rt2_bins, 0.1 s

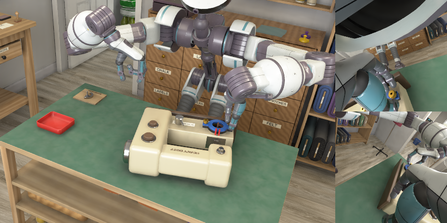R 691 -91 213, 0 0 -100, -27 96 0, 26, tips 21 26 153, 22 90 154, 9 54 93. L 675 325 139, -1 -2 -100, 94 34 -2, 26, tips 21 -34 153, 34 -81 154, 9 -81 155. Base. Camera 1873 537 874, -80 -31 -52, -41 91 8

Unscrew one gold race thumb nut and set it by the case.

0 128 128 128 128 128 128 198 128 128 128 128 128 128 128 128 128 128 128 128 128 128 108 199 128 128 128 128 128 128 128 128 128 128 128 128
